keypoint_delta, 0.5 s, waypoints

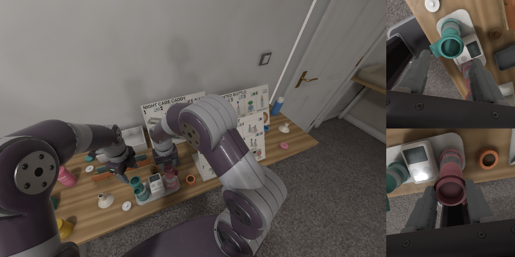R -113 607 360, -1 100 2, 93 1 38, 42. L -255 561 302, 0 100 0, 23 0 97, 58. Base. Camera 811, 0 71 70, 100 0 0

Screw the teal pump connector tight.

R499512502511499503493499495 L501501501499500499499500499 B500500500
